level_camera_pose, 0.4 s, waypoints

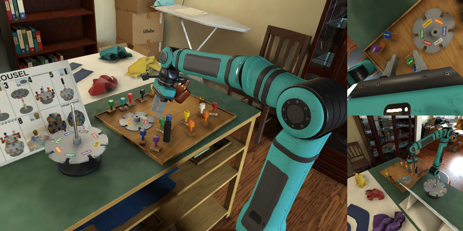R -26 587 964, -24 96 -11, -40 0 92, 42. Camera 1523, 4 53 85, 100 -7 0
R494647491476596489460500592042

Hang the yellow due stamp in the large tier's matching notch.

R526648513500600500482500598042
